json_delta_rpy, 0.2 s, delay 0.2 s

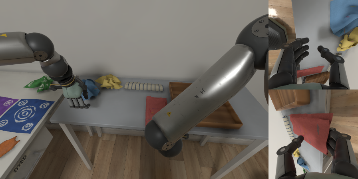R 499 -74 26, 72 0 -69, -69 0 -72, 51, tips 0 -37 145, 23 31 147, 0 31 147, -23 31 147. L 550 281 106, 26 -8 -96, 97 2 26, 24, tips 0 22 145, 23 -20 147, 0 -20 146, -23 -20 147. Base. Camera 139 9 551, 75 7 -65, 9 -100 0

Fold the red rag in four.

{"right": {"position": {"x": -1.5, "y": -0.3, "z": -1.7}, "grip": 0.29, "thumb": {"thumb_x": 0.0, "thumb_y": 2.6, "thumb_z": 0.0}, "index": {"index_x": 0.0, "index_y": -2.9, "index_z": 0.0}, "middle": {"middle_x": 0.0, "middle_y": -2.9, "middle_z": 0.0}, "ring": {"ring_x": 0.0, "ring_y": -2.9, "ring_z": 0.0}}}
